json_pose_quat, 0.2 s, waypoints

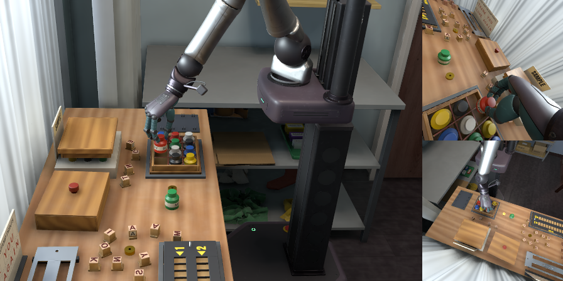R 475 148 909, 0 0 -100, 84 55 0, 18, tips 15 31 124, 24 63 125, 6 63 125, -10 42 56, -22 41 51. Base. Camera 465 1538 1693, -9 -86 -50, -100 8 5
{"arm": {"position": [0.475, 0.148, 0.909], "rotation": [0.002, 0.475, 0.880, 0.001], "gripper": 0.018, "thumb": [0.015, 0.031, 0.124], "index": [0.024, 0.063, 0.125], "middle": [0.006, 0.063, 0.125], "ring": [-0.010, 0.042, 0.056], "little": [-0.022, 0.041, 0.051]}, "base": [0.000, 0.000, 0.000]}

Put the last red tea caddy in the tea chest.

{"arm": {"position": [0.474, 0.130, 0.896], "rotation": [0.001, 0.466, 0.885, 0.000], "gripper": 0.003, "thumb": [0.016, 0.047, 0.119], "index": [0.023, 0.055, 0.122], "middle": [0.006, 0.055, 0.122], "ring": [-0.010, 0.042, 0.057], "little": [-0.021, 0.041, 0.052]}}
